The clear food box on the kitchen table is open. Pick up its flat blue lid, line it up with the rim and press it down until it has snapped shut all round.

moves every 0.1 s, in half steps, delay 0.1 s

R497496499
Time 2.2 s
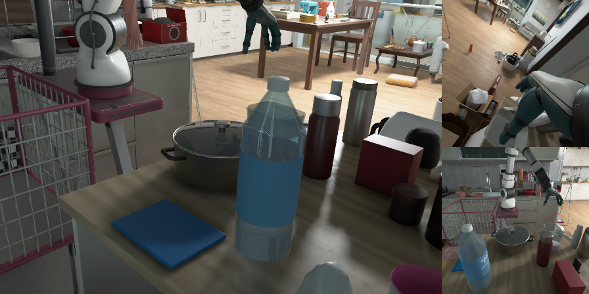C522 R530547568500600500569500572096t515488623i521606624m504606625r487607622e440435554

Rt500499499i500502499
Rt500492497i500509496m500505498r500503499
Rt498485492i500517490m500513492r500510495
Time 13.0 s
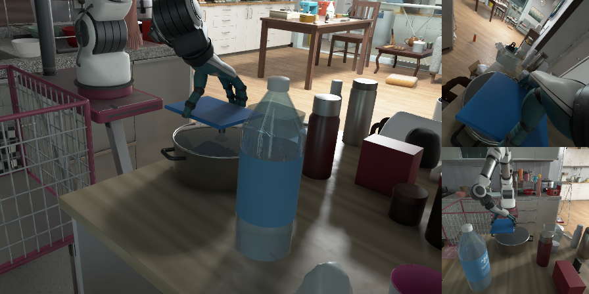C522 R502565477499600503571499571096t516473614i521617618m504617619r488617616e456449515

R550496596502502499500
R552498599i499492503
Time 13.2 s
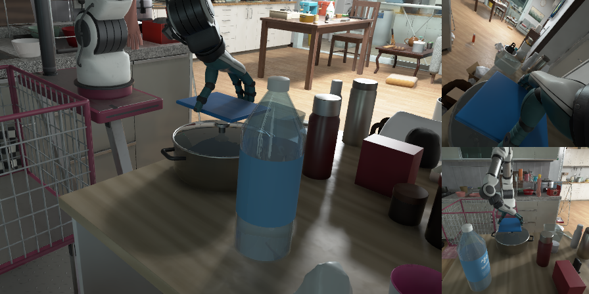C522 R507565485499600503571498571096t516472615i521617618m504617619r487617616e456447521

R551496598
R552496599
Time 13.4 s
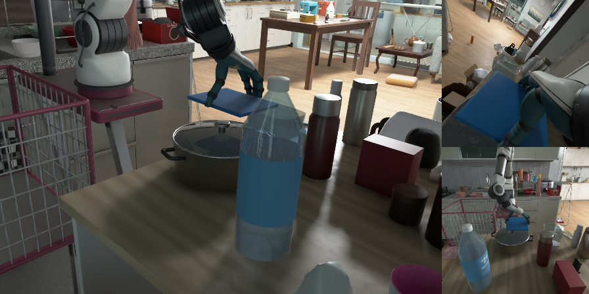C522 R512565496499600503571498570096t516472615i521617618m504617619r487617616e457445526

R550496596500502500500
R553496597
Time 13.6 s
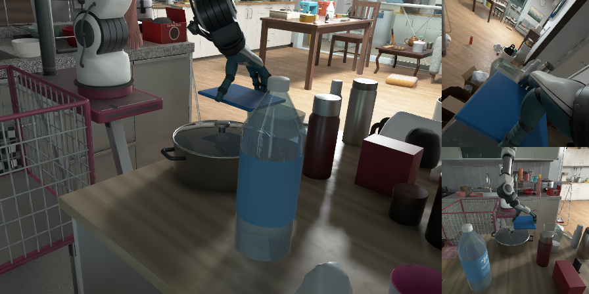C522 R519565508499600503572499570096t516472615i521617618m504617619r487617616e457444530

R551496598
R551496598501502497500
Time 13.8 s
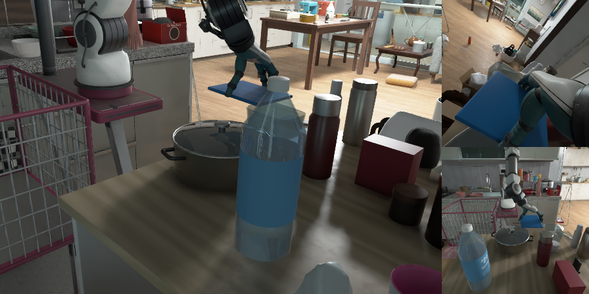C522 R525565518499600503572499570096t516472615i521617618m504617619r487617616e458443534

R552496599
R552496599
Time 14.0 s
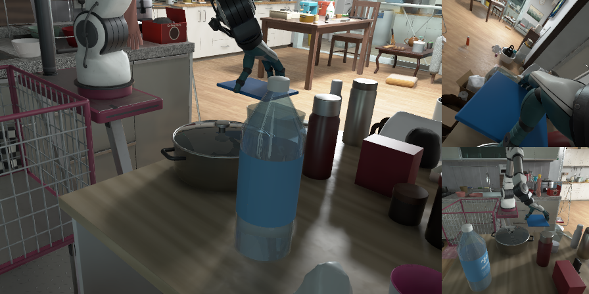C522 R529565527499600503572498569096t516472615i521617618m504617619r487617616e458443538

R552498595
R553502597502502499500
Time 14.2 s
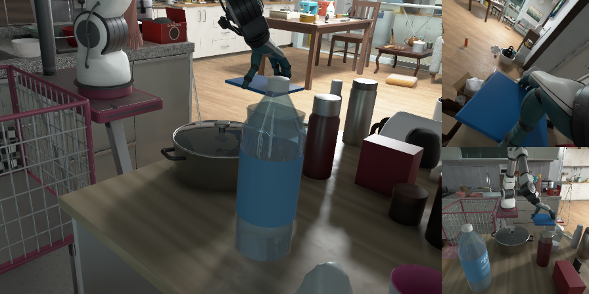C522 R535565536499600503572498569096t516472615i521617618m504617619r487617616e460443541

R549518592
R542538582
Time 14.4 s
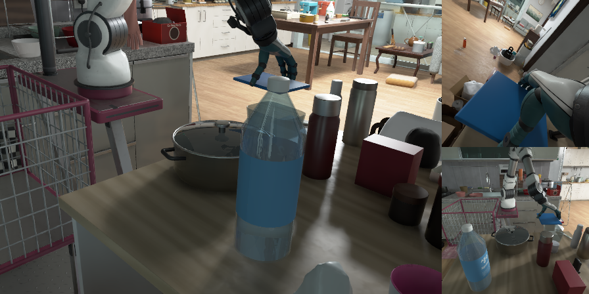C522 R540566546499600504573498568096t516472615i521617618m504617619r487617616e463444544

R529562559
R515570533
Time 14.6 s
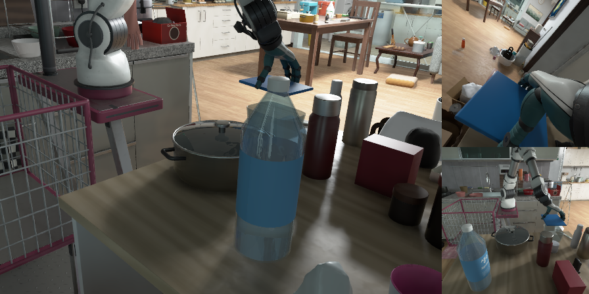C522 R544573553499600504573498568096t516472615i521617618m504617619r487617616e469447545

R506560513
R500540504
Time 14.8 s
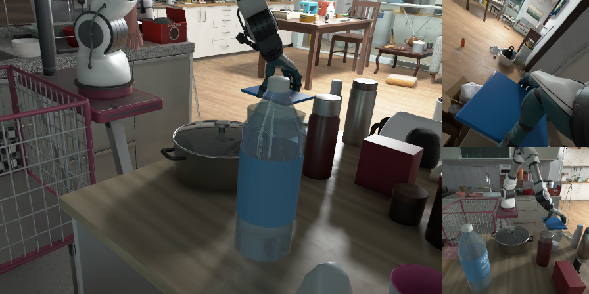C522 R545580555499600504573498568096t516472615i521617618m504617619r487617616e474451543

R497520499
hold
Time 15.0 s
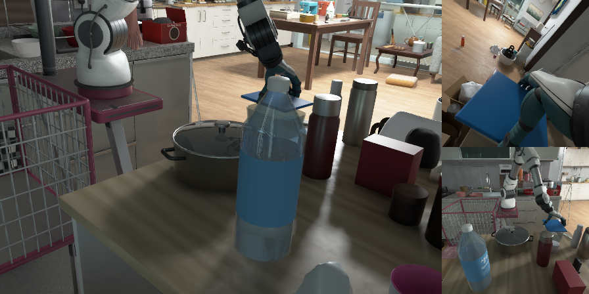C522 R545583555499600504573498568096t516472615i521617618m504617619r487616616e476452542

hold
hold
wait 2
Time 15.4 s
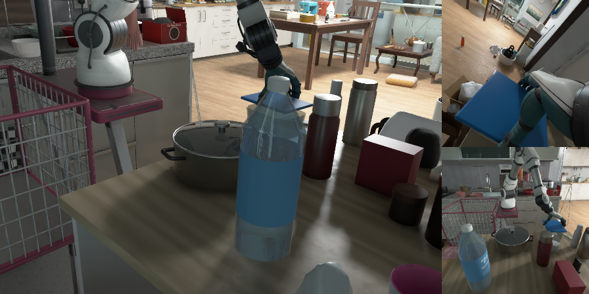C522 R545583555499600504573498568096t516472615i521617618m504617619r487617616e476452542

R497496499
hold
Rt497503500i501492503r501495502
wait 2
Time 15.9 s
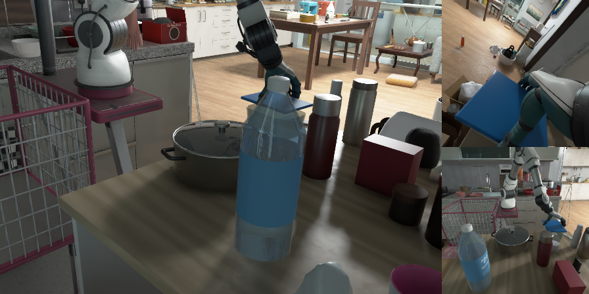C522 R545583555499600504573498568096t516473614i521617618m504617619r488617616e476452542

R498506501498500501500
R498516501497500499500
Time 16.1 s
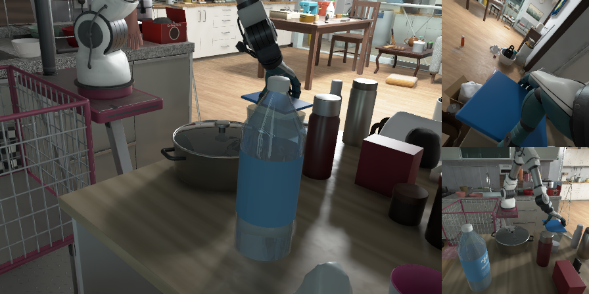C522 R545583555499600504573498568096t516473614i522617618m504618619r488617616e477453542

R499520503t497501501m500493502r500493503
R498516501
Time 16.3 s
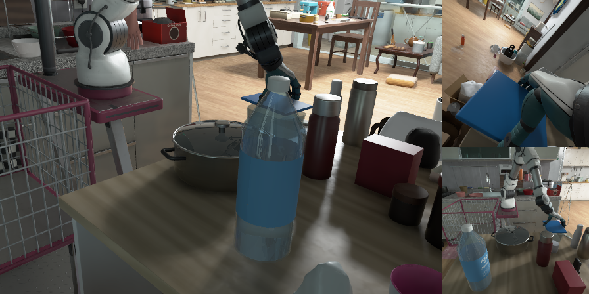C522 R545585555500600503573498568096t516473614i522617618m504618619r488617616e478454542

R498512501
R497510499
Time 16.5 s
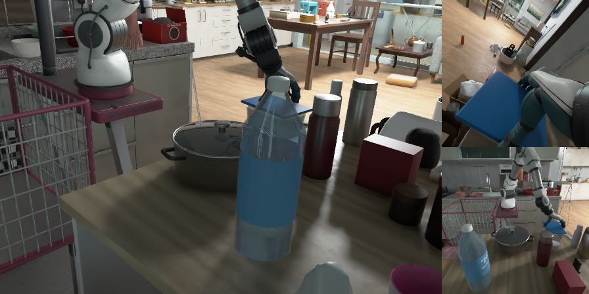C522 R546587555500600503573498568096t515472614i521617618m504617620r488616616e479455541

R497510499
R497508499
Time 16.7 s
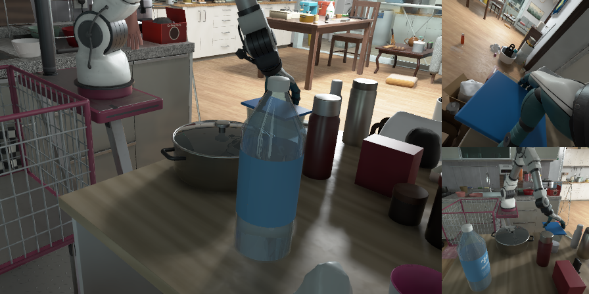C522 R546589555500600503573498568096t515472614i522616618m504617620r488616616e480456541

R497512499
R497518499
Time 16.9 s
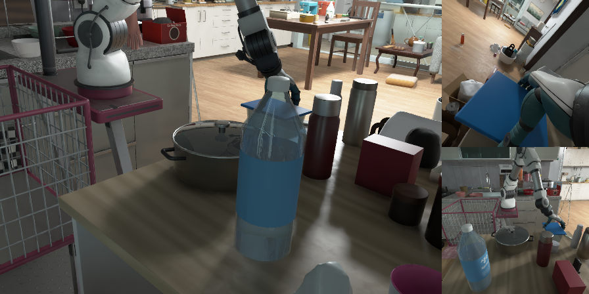C522 R546589555500600503573498568096t516472614i522617618m504617620r488616616e481456541

R498522501
R497526499t499508503i499491504m500497500r500497501
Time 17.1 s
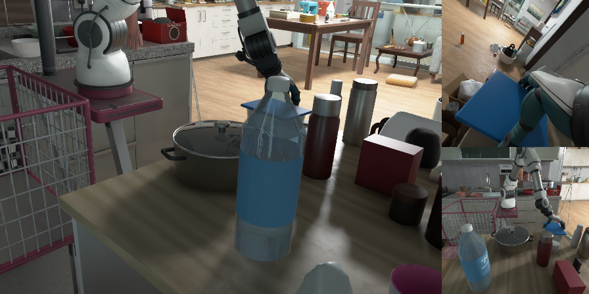C522 R546590555500600503573498568096t516471614i522617618m504617620r488616616e481456541

hold
R496522502
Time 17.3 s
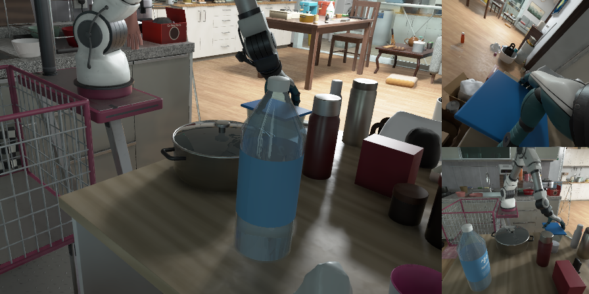C522 R545590555499600502573499568096t517473615i522620616m504619618r488618615e481457541

Rt498506503r500496501
R499520503502502499500
hold
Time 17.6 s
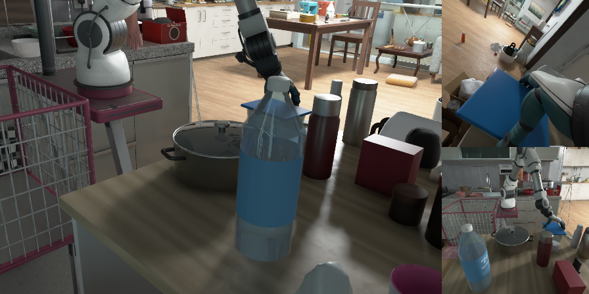C522 R545591555499600502573499569096t517473614i521620616m504619618r488619615e482457541

Rr500498501
R497516503
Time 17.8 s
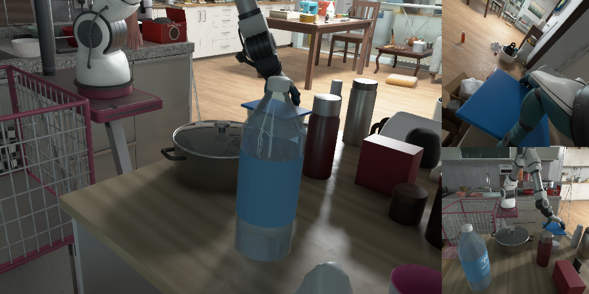C522 R546591555499600502573500568096t517472614i522620616m504619618r488619614e482457541

R497502503
R497488503
R498484501
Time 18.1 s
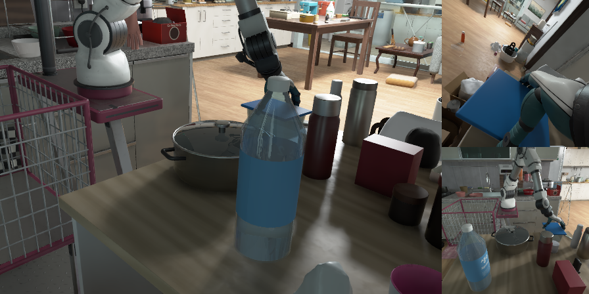C522 R546590555499600502573500568096t517473614i521620616m504619618r488619614e481456541

R498480501
hold
